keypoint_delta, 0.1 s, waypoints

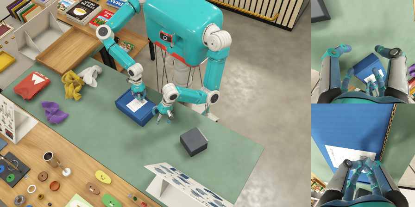R -217 1419 1018, 1 97 -26, 100 1 7, 0, tips 0 -6 122, 4 0 122, 0 7 122, -5 0 122. L -80 1338 823, -28 95 -11, -43 -23 -87, 73, tips 0 43 123, 43 0 123, 0 -43 123, -43 0 123. Base. Camera 1501, -7 82 57, 100 8 0

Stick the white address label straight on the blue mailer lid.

R499485483481506525515506527t500488501i514500501m500511502r488500501 L499499500502502505499500497t500499500i500500500m500500500r500500500 B501500500
